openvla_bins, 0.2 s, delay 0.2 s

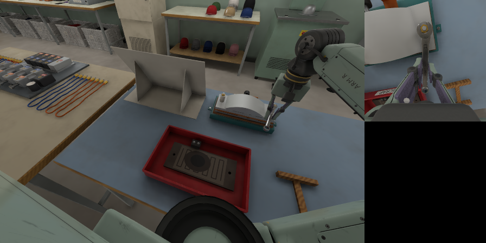R 343 -28 531, 0 68 74, 83 41 -38, 13. Base. Head 24 48. Camera 1344, 0 -67 -74

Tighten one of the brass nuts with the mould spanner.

120 117 138 127 165 169 0 128 128 128 128 128
